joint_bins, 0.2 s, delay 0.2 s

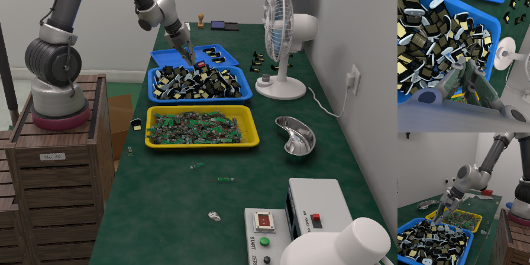R joints -40 23 133 -101 12 58, 711 254 907, 46 13 -88, 88 -19 43, 5. Camera 532 -1388 1587, 11 84 -52, 99 -12 2

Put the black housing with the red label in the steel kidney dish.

128 128 128 128 128 128 1
